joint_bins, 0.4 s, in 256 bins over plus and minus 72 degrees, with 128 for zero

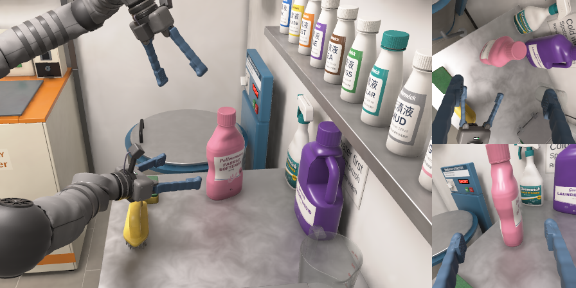R joints 92 25 -119 115 -1 -57 -50, 587 84 1002, 73 64 -23, 66 -75 -3, 124. L joints 107 38 -75 98 -135 118 -107, 598 165 1228, 46 -6 -89, 70 -58 41, 124. Camera 621 -795 1593, 6 86 -50, 100 -6 1

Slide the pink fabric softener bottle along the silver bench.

125 118 131 121 145 115 127 255 130 128 126 128 129 126 120 255
